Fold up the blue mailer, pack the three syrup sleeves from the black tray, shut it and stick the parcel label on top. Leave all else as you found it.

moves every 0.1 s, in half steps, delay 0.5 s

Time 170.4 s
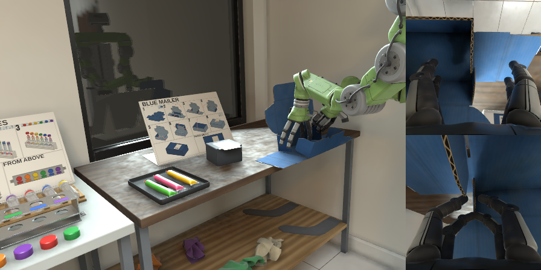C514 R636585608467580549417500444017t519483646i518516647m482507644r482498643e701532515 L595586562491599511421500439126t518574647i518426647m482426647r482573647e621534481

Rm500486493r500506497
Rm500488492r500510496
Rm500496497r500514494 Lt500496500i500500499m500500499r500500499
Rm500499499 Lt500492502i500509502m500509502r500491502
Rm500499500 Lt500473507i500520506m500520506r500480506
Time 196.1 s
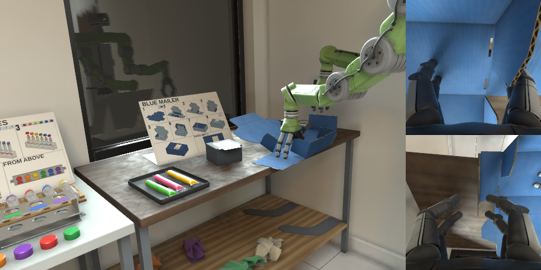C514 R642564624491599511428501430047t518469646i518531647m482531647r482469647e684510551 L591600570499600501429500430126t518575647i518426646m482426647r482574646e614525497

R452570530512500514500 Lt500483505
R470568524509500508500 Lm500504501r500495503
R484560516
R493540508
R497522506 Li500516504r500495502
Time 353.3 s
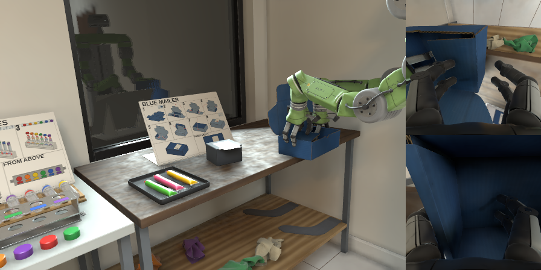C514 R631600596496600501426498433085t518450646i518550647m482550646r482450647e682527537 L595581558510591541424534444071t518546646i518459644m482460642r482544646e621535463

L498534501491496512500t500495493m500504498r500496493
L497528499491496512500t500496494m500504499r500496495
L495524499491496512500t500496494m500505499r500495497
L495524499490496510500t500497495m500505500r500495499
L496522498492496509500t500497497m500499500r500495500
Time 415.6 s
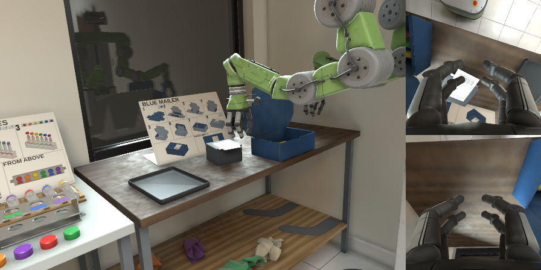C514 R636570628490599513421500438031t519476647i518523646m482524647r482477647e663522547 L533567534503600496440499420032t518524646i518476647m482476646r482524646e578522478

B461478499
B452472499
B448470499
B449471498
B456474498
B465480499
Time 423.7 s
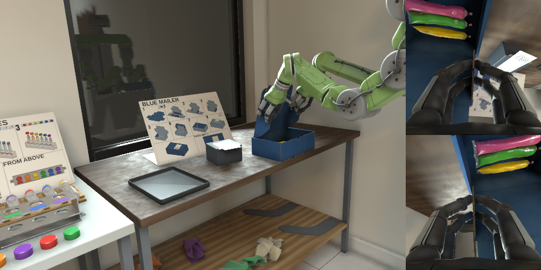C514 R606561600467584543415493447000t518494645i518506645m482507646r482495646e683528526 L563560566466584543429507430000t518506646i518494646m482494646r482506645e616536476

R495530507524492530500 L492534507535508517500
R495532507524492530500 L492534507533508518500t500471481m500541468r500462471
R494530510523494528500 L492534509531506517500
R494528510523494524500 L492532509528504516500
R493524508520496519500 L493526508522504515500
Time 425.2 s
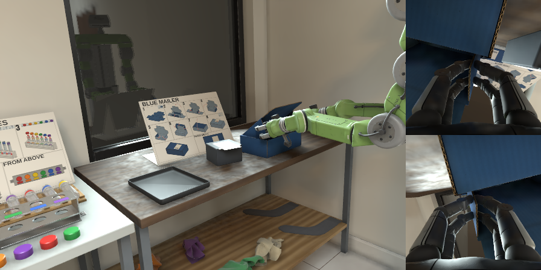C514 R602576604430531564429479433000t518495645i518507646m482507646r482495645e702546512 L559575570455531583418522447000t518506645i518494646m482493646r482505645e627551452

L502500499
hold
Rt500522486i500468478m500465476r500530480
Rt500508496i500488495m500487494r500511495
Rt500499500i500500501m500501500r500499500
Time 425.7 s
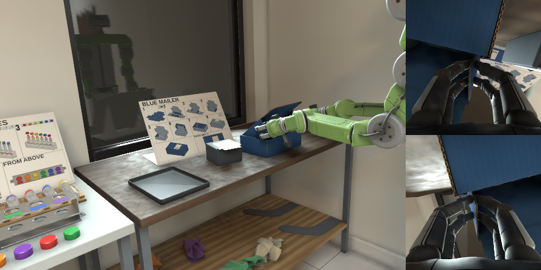C514 R602576605430532564429479433000t518495645i518507645m482507646r482495645e702546512 L559575570455531583418522447000t518506645i518494646m482493646r482505645e627551452

Rt500499500i500501500
Rt500499500i500501500m500501500r500499500
R501498497t500499499i500502499m500501499r500499499
Rt500495499i500506499m500505499r500494499 Lm500542465r500463473
Rt500487500i500512500m500512499r500485500
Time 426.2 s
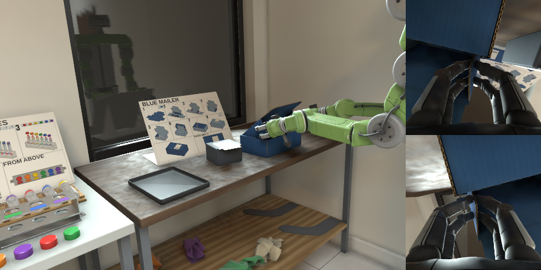C514 R602575605430531564429479433000t518494645i518507646m482508647r482495645e702546512 L559575570455531583418522447000t518506645i518494646m482493646r482505645e627551452

Rt500482501i500514501m500513500r500482501
Rt500484501r500488502
Rt500490500r500495501
Rt500501500
Rt500505500
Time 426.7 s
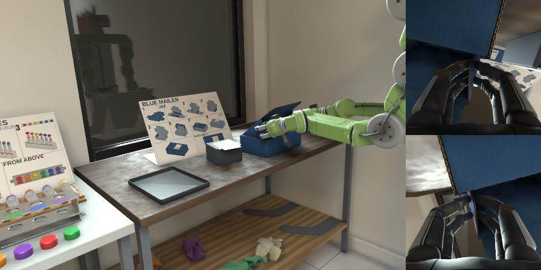C514 R602575605430531564429478433008t518488645i518511646m482512646r482490645e702546512 L559575570455531583418522447000t518506645i518494646m482493646r482505645e627551452

hold
hold
hold
Li500541467r500464474
hold
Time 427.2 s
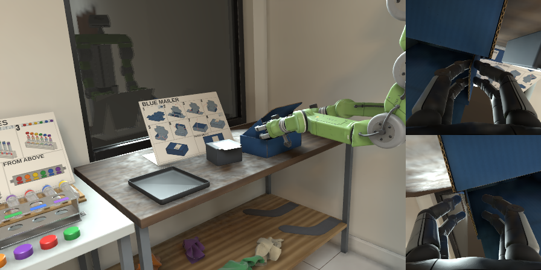C514 R602575604430531564429478433036t518472646i518524647m482524646r482476647e702546512 L559575570455531583418522447000t518506645i518494646m482493646r482505645e627551452

R503498498500498500500
R515492489498490501500
R527486480496480505500
R534480476496474505500
R542460492491470492500
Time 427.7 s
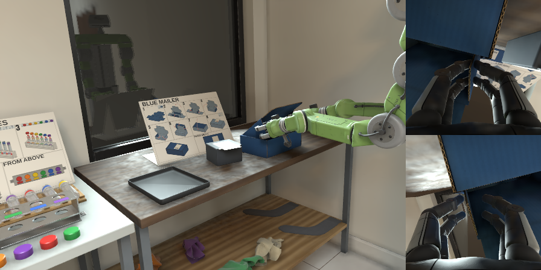C514 R602575604430531564429478433032t518476646i518524647m482524647r482476647e702546512 L559575570455531583418522447000t518506645i518494646m482493646r482505645e627551452

R553442516482466473500
R557424532470472460500e468472569 Lm500543464
R558416536458488451500
R545416518448516454500
R524424486444546463500
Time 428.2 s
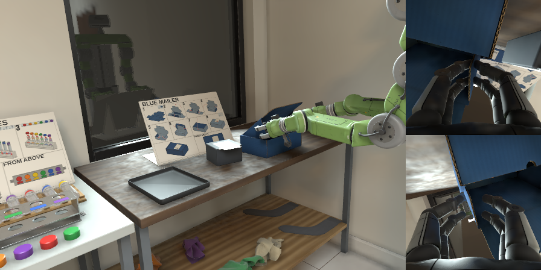C514 R608572601421532552440475424032t518476646i518524647m482524647r482476647e706547509 L559575570455531584418522447000t518506645i518494646m482493646r482505645e627551452

R506434462444564470500
R499436454446572474500
R493438456448574477500
R485442453447576480500
R467450450453574483500
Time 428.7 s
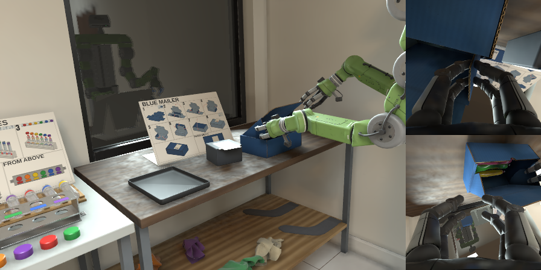C514 R621554605434570528437469429032t518476646i518524647m482524646r482476647e699539524 L559575570455531583418522447000t518506645i518494646m482493646r482505645e627551452

R443460445464570486500 Lm500543463r500464475
R424470444471564489500
R417476444477560492500
R418478446481558495500
R424480449481554495500
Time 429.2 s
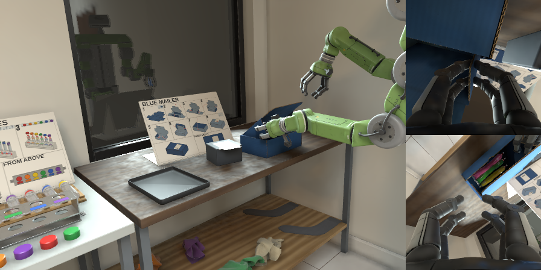C514 R619540594467592520406467499032t518476646i518524647m482524646r482476647e687521530 L559575570455531583418522447000t518506645i518494646m482493646r482505645e627551452

R443484461486540496500
R468492477493522500500
R490498490496510500500
R501498497498504501500
hold
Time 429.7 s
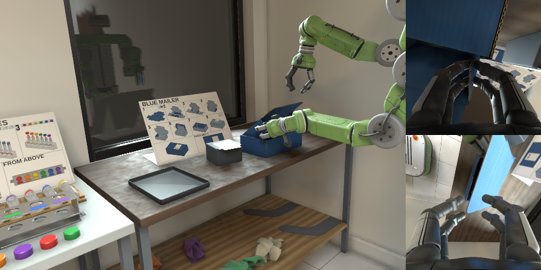C514 R600533579484598511419481555032t518476646i518524647m482524646r482476647e671502532 L559575570455531584418522447000t518506645i518494646m482493646r482505645e627551452

hold
hold
hold
hold
R503500501
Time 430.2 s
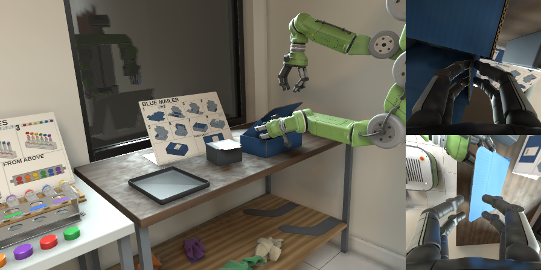C514 R594532575487599508428486568032t518476646i518524647m482524646r482476647e664494532 L559575570455531584418522447000t518506645i518494646m482493646r482505645e627551452

Lt500472482i500541466m500543462r500465476
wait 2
R490504490499504498500t500503500i500496500m500497500r500504500
R477512483497506495500t500504500i500495500m500495500r500505500
R465518476495510491500t500504500i500495500r500505500
R456520472492512491500t500504500i500495500m500495500r500505500e455488505 Le498498501
R455520470492514491500t500504500i500495500m500495500r500505500e450490506
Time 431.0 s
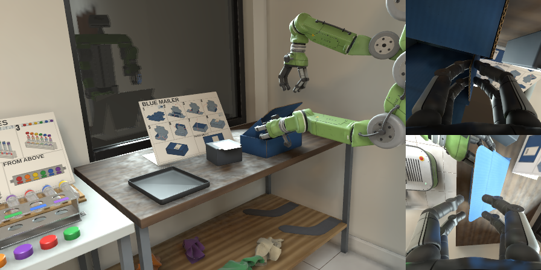C514 R594532576487599508428485568032t518476646i518524647m482524646r482476647e664495532 L559575570455531584418522447000t518506645i518494646m482493646r482505645e627551451

R456520472493512492500t500504500i500495500m500495500r500505500e450494506 Le498498501
R463518475496510493500t500504500i500495500m500495500r500505500e458494503
R472516479496508493500t500504500i500495500m500495500r500505500e464496502 Le499500503
R486522487t500504500i500495500m500495500r500505500
R495528496498502501500t500504500i500494500m500495500r500505500
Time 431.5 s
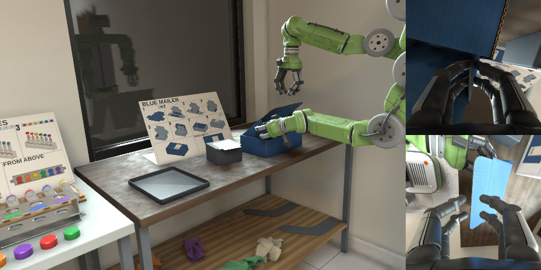C514 R587536571493600505432492573023t518480646i518519647m482519646r482481647e657492532 L559575570455531584418522447000t518506645i518494646m482493646r482505645e627551452

R502532499t500504500i500494500m500495500r500505500
R504530500501500502500t500504500i500494500m500495500r500506500
R508528493505500504500t500504501m500495500
R511524487508500507500t500504501m500496500
R510518490t500505500r500502499
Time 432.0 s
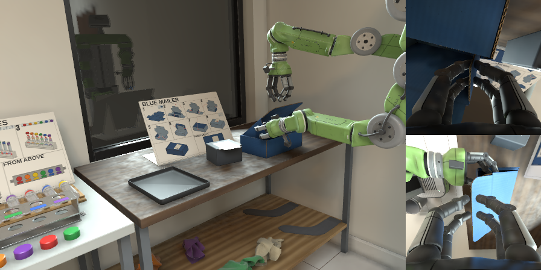C514 R578541566501600501439500579009t518486646i518512647m482512647r482488647e647491533 L559575570455531584418522447000t518506645i518494646m482493646r482505645e627551451

Rt500510496i500486493m500486494r500517493
Rt500520488i500470481m500470482r500531481
Rt500529480i500457467m500459468r500544467
Rt500525484i500464474m500464474r500538473 Lt500478487i500534476m500536473r500472484
Rt500525484i500461472m500464473r500540472 Lt500492496i500513494m500514493r500490496
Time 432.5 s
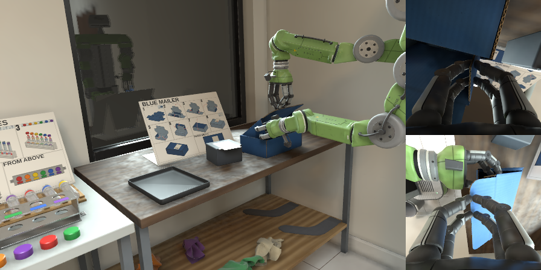C514 R579549565498600503439496579000t518492647i518506647m482506647r482492648e650498531 L559576570455531584418522447000t518506645i518494646m482493646r482505645e627551452

R503502501t500525483i500460471m500464472r500541471 Lt500501500i500499500m500499500r500500501
Rt500526483i500460470m500463472r500541470 Lt500501500r500501500
Rt500527482i500459469m500462470r500542469 Lt500501500i500498500m500499500r500501500
Rt500528481i500458467m500461469r500543467 Lt500501499i500498499m500499499r500502499
Ri500457466m500460468r500544466 Lt500505499i500493499m500495499r500505499
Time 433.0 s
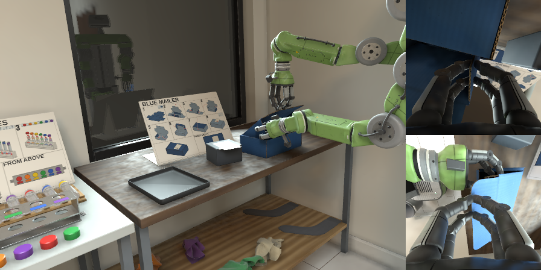C514 R580550564497600504439495579000t519495646i518504647m482503646r482494647e651499530 L559576570455531584418522447000t518506645i518494646m482493646r482506645e627551452

Rt500529480i500458466m500459467 Lt500512500i500488500m500488500r500513500
Ri500457465r500544465 Lt500520500i500484501m500484501r500518501
Rt500527482i500460469m500462470r500541469 Lt500525499i500481501m500481501r500520501
Rt500528481i500460468m500461469r500542468 Lt500525498i500481500m500481500r500519500
Ri500459467m500460468r500543467 Lt500516500i500481500m500481500r500519500
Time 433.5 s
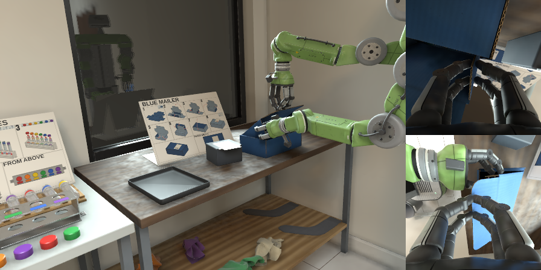C514 R579550564497600504439495579000t519495646i518504647m482503646r482494647e651499530 L559575570455531584418523447003t518510646i518491646m482490646r482509646e627551451

Rt500529479i500458465m500459466r500544465 Lt500508501i500484500m500484500r500516500
Rr500544464
hold
hold
hold
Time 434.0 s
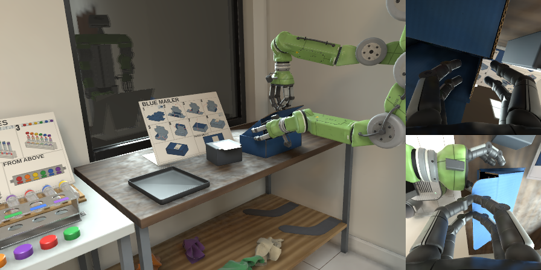C514 R579550564497600504439495579000t519495646i518504647m482503646r482494647e651499530 L559575570455531584418523447058t518542645i518467647m482467647r482533646e627551452

hold
L502496496500502500500
L510488478501512497500
Rt500528480i500458466m500460467r500543466 L520480459503524494500
Rt500525484i500460470m500463472r500541471 L509462447492532491500
Ri500462472m500464473r500539472 L484444444477536488500
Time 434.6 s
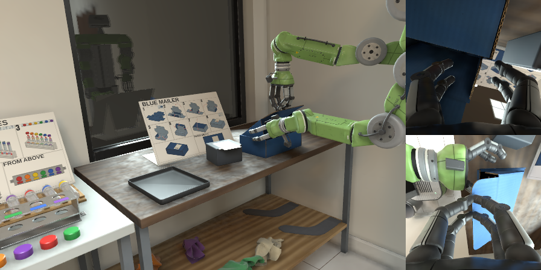C514 R580550564497600504439495579000t519496645i518504647m482503646r482494647e651499530 L559575570455531584418523447076t518546646i518455647m482454647r482546646e627551452

Rt500522487i500464476m500467477r500536476 L458434448460538491500
Rt500518490i500469481m500472482r500531481 L441440458445542497500
Rt500514493i500474486m500477487r500526486 L433452472438548505500
Rt500510495i500480490m500483491r500520490 L440470493444558516500
Rt500506497i500487494m500490495r500514494 L457500509449568524500
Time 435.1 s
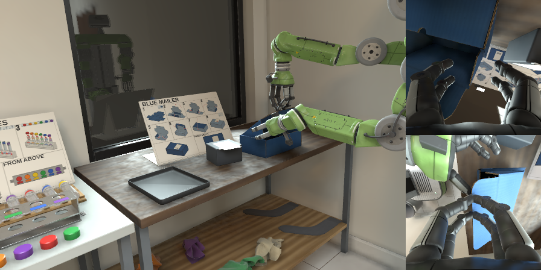C514 R580550564497600504439495579000t519495646i518504647m482503646r482494647e651499530 L561570562471536589411526461076t518546646i518454647m482454647r482546646e629551447

Rt500505498i500489495m500491496r500512495 L469514522455572530500
Rm500491496 L478522529458574531500
L491534533463576528500
L504542539470578520500
Rt500507497 L518550543475576512500
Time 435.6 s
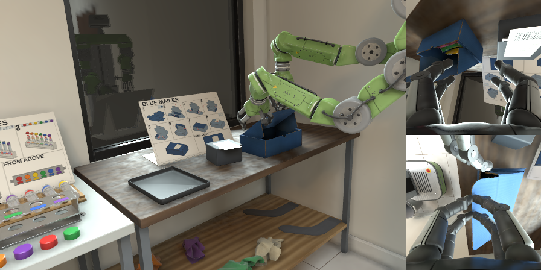C514 R579550564497600504439495579000t519494646i518504647m482504647r482494647e651499530 L548562554504573568401509495076t518546646i518454647m482454647r482546646e607541463

L524546537482564508500
L520530523490540506500
Rt500504498i500492497m500494497r500509497 L512512509495520503500
Ri500493497r500508497
Rm500494497 L502498499
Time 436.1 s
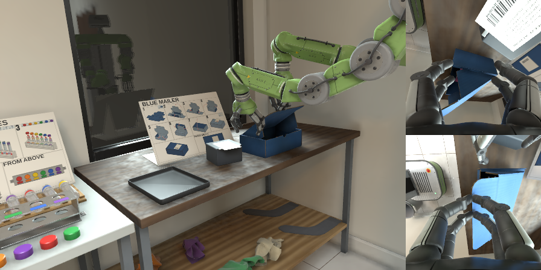C514 R579550564497600504439495579000t519493647i518504647m482505647r482494647e651500530 L545571562520593532420496560076t518546646i518454647m482454647r482546646e589524485

Rt500504498i500493497m500494497
Rt500503498r500507497
L503498498
R503500498501500502500m500494497 L504498500
R506510494507502505500i500494497m500495497 L506508506501500502500
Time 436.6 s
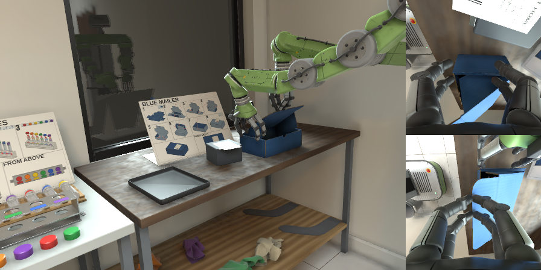C514 R579550564497600504439495579000t519493647i518505647m482506647r482494648e651499530 L548577566525595519440500580076t518546646i518454647m482454647r482546646e585513496

R508524491513502511500 L508518514504502502500
R513534486517502513500r500506496 L507526512
R516536484518502515500r500506497 L506528506501502502500
R515538482520500514500t500503498 L505528501
R513540483521500516500m500495498 L507534496
R512552484528500521500i500495497r500505497 L506536494m500504501
